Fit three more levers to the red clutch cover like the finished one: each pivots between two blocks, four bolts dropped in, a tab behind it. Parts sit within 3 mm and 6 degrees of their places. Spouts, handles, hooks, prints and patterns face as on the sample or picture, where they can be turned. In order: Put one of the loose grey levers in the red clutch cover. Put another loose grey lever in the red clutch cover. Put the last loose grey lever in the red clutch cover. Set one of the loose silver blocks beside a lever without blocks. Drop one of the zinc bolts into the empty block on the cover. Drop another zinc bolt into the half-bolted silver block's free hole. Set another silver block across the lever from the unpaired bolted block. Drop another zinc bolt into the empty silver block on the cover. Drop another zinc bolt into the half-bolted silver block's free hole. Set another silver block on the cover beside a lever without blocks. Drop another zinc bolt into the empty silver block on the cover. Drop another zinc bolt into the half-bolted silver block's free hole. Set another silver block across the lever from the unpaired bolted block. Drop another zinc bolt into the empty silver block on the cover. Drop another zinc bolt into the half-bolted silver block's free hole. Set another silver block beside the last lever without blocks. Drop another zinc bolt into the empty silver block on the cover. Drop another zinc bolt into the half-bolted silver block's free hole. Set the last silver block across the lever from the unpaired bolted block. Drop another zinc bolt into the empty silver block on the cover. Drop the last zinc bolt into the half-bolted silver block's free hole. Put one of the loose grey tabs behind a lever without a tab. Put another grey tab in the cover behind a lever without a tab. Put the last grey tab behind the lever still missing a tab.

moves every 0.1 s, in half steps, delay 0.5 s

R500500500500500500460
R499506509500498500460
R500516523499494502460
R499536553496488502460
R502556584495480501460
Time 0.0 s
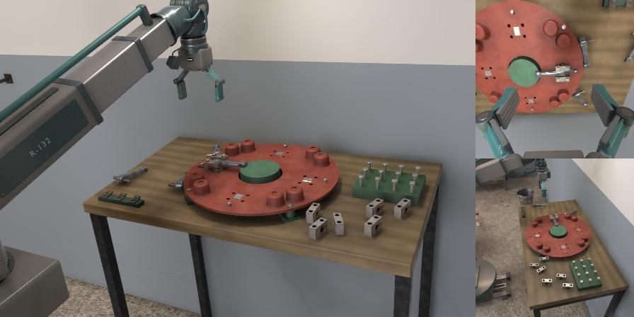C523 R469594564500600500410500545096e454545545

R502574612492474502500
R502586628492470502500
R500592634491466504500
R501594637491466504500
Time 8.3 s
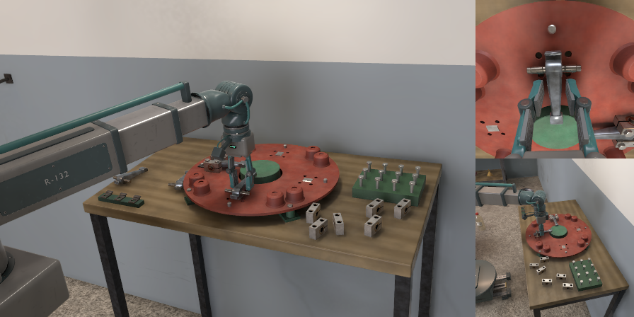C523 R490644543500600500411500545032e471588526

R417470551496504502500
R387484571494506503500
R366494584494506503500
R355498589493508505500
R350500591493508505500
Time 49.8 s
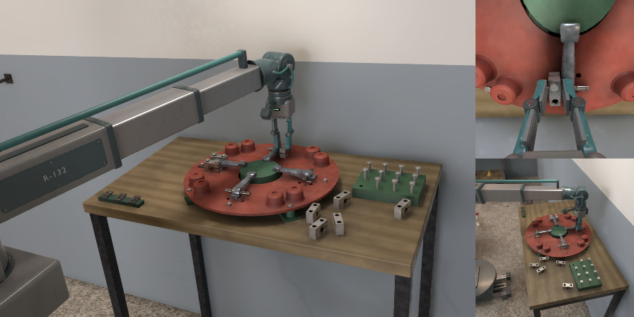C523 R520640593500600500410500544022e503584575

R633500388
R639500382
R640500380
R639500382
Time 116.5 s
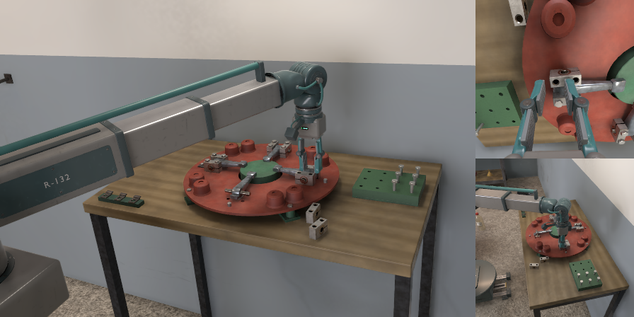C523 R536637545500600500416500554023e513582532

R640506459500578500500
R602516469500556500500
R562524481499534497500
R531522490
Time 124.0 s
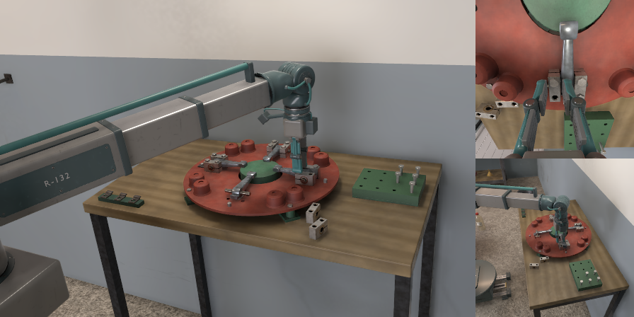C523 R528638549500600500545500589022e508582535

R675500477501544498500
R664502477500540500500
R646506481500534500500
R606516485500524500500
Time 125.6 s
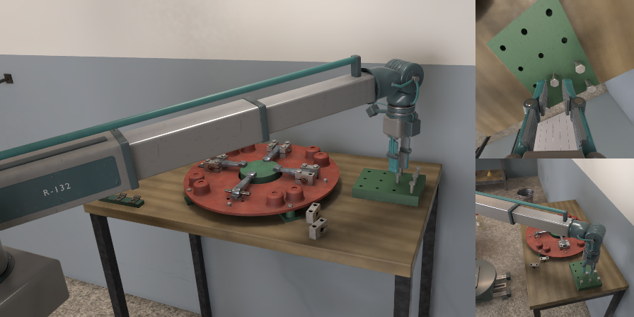C523 R588640541499600500583500555022e566584531

hold
hold
hold
R500500500500500500478
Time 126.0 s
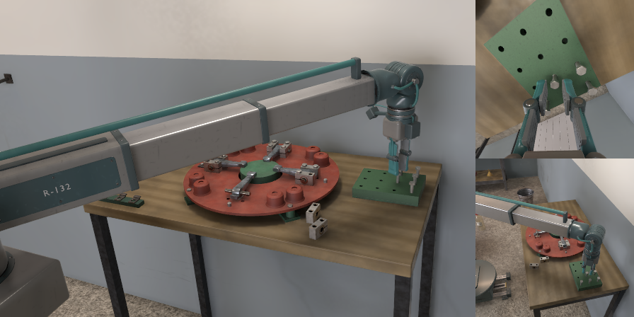C523 R588642541500600500583500555022e566586530

hold
hold
hold
hold
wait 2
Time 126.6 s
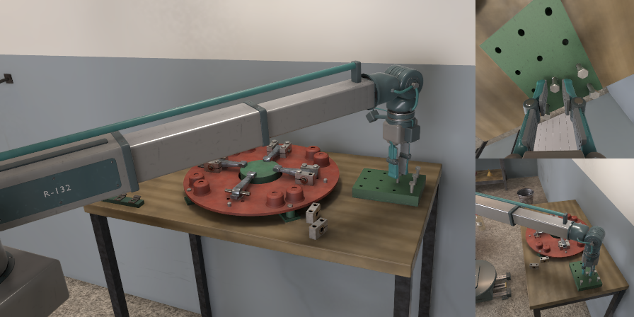C523 R588644541500600500583500555022e566588530

hold
hold
hold
R500478500
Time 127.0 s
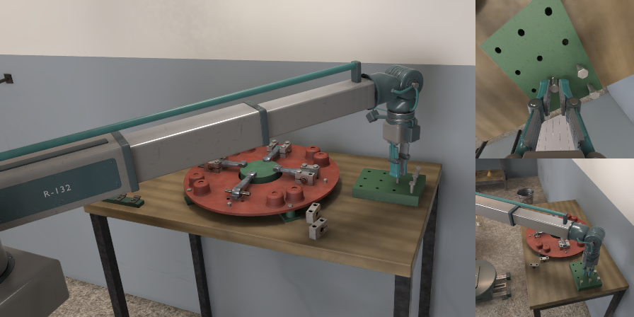C523 R588644541500600500583500555012e566588530

R497454501
R490420501500498500500
R473402503500492500500
R431412506500482500500
R388436509500470500500
R351466513500460500500
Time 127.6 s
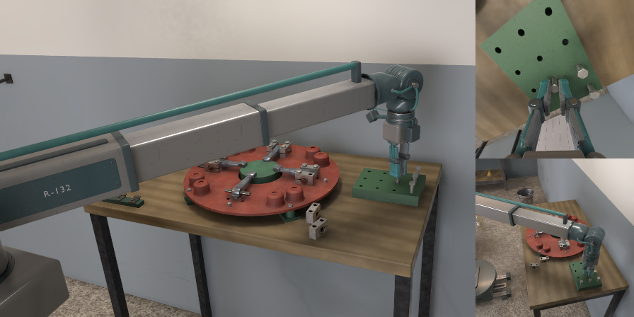C523 R588644541500600500583500555012e566587530

R330484514500452500500
R320494515500448500500
R320498515500448500500
R332500513500452500500
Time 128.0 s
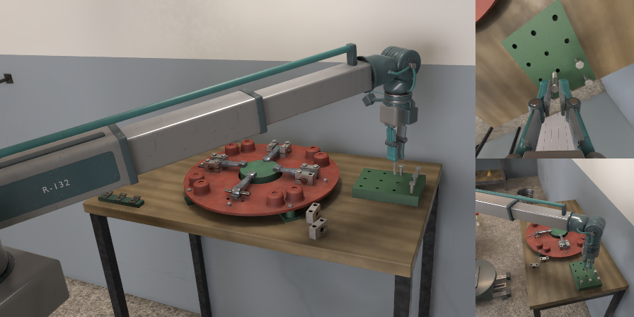C523 R585631542500600500581500558012e563576531

R354502512500460500500
R397508509499472502500
R439516506
R473516503
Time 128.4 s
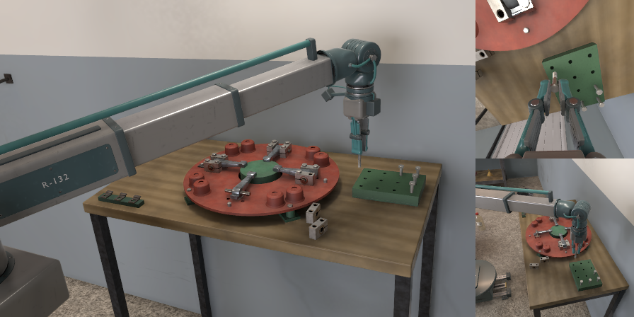C523 R561627544500600500566500575012e539572532

hold
hold
hold
hold
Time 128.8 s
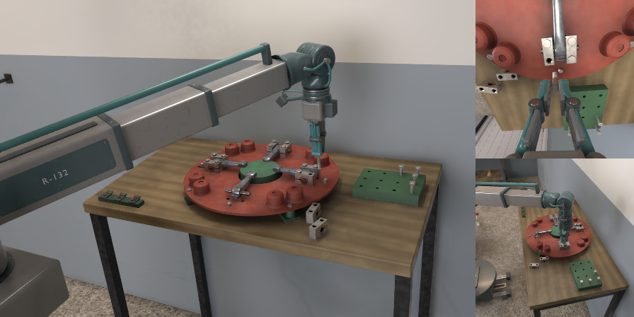C523 R538627546501600500547500588012e516573532

R500504500
R498510499
R500518500
R500524500
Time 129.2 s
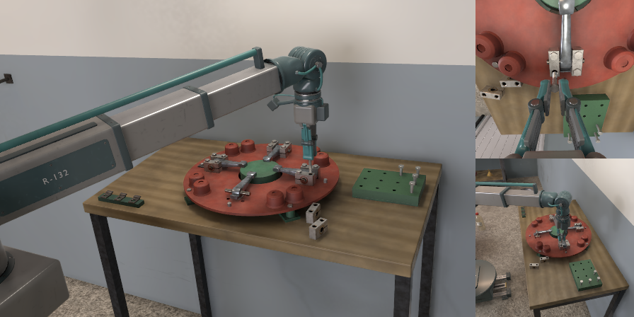C523 R534629546500600500545501589012e514574533

R500530500
R500536500
R500540500
R500542500
R500536500
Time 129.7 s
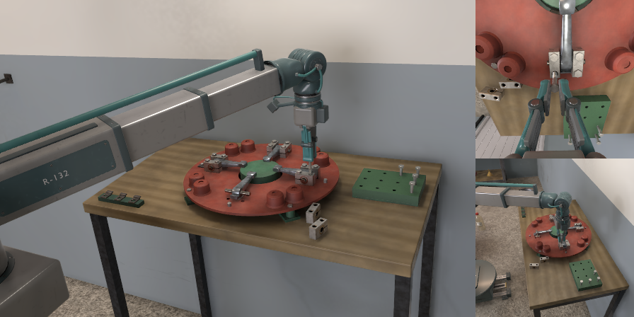C523 R534630546500600500545501589012e513575533

R500528500
hold
hold
hold
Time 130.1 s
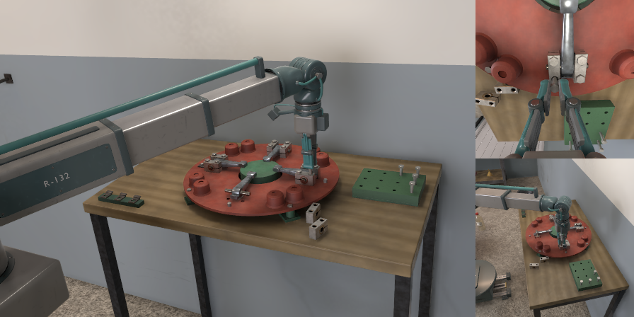C523 R534636546500600500545501589012e513580533

hold
R500500500501500498510
hold
hold
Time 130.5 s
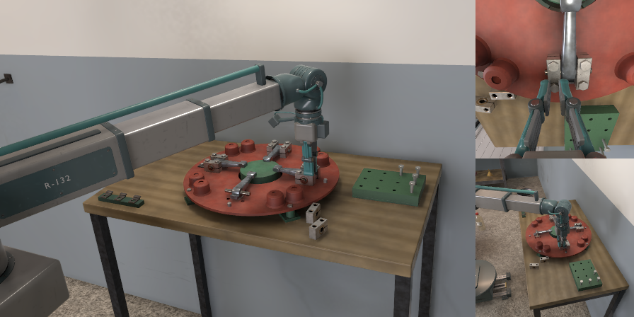C523 R534640546500600500545501589012e513584533

hold
hold
hold
R499488497
R499476490500500500540
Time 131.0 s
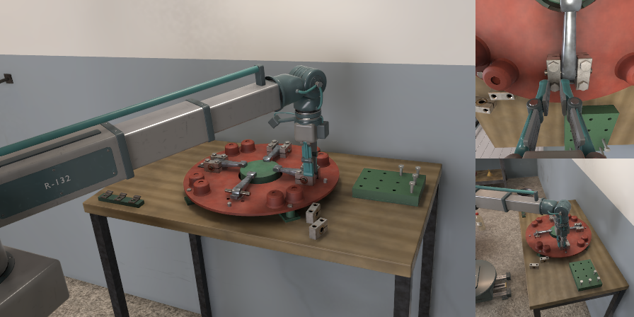C523 R534640546500600500545500589019e513584532

R498476464500504500540
R499484430499510502540
R497494390499518502500
R497498359500524500500
R495500337500526500500
